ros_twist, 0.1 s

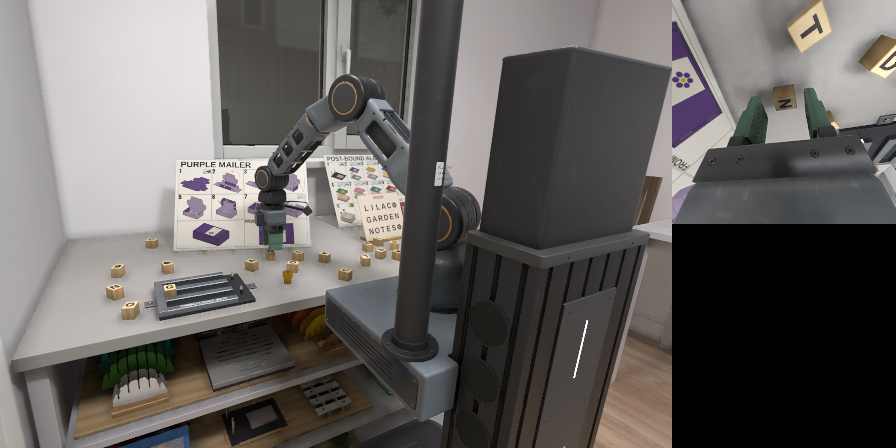R 515 194 788, -1 0 -100, -100 7 1, 47. Base. Camera -454 525 1119, 85 -47 -26, -48 -88 3

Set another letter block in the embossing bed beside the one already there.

twist: {linear: {x: 0.001, y: -0.001, z: -0.045}, angular: {x: 0.00, y: 0.00, z: -0.07}}
gripper: {position: 0.047}
cmd_vel: {linear: {x: 0.000, y: 0.000}, angular: {z: 0.00}}
